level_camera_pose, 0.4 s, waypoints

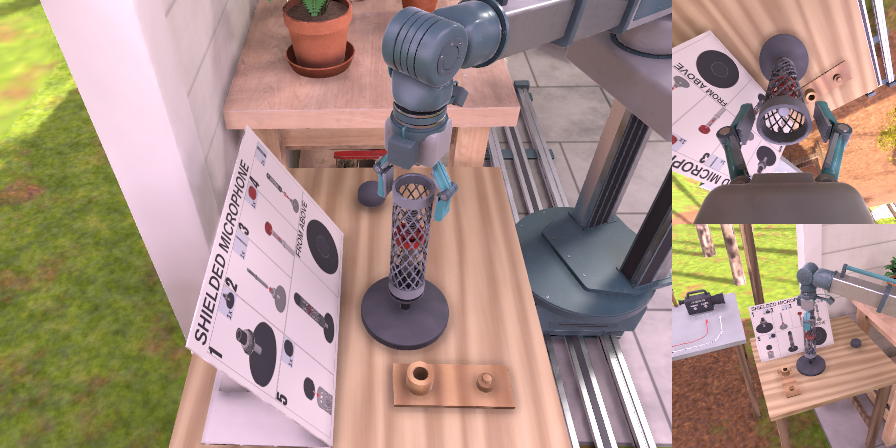R 84 528 562, 0 100 0, 81 0 -59, 76. Camera 794, -3 71 70, 100 4 0
R521632390500600500581500441076

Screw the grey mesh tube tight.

R521632390500600500592500538076
